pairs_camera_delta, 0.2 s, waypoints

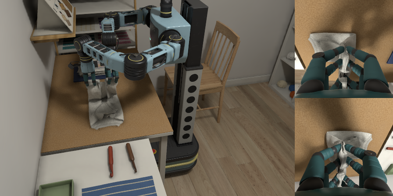R -185 -89 1294, 0 88 47, 33 44 -83, 2, tips 19 -10 128, 19 8 127, -19 9 129, -19 -8 128. L -291 -75 1274, 3 81 58, -21 -56 80, 0, tips 19 11 128, 19 -6 127, -19 -8 128, -19 10 128. Base. Camera 1640, 0 -80 -60

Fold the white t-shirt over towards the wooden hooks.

R: position x=+1 y=+3 z=-3 rotation rx=-0.4 ry=+0.2 rz=+0.2 grip=-2 thumb thumb_x=+0 thumb_y=+19 thumb_z=-10 index index_x=+0 index_y=-27 index_z=-17 middle middle_x=+0 middle_y=-30 middle_z=-20 ring ring_x=+0 ring_y=+29 ring_z=-19 | L: position x=+1 y=+4 z=-4 rotation rx=-0.4 ry=+0.0 rz=+0.0 grip=-1 thumb thumb_x=+0 thumb_y=-18 thumb_z=-9 index index_x=+0 index_y=+25 index_z=-17 middle middle_x=+0 middle_y=+29 middle_z=-19 ring ring_x=+0 ring_y=-29 ring_z=-19 | base forward=+0 left=+0 turn_left=+0.0
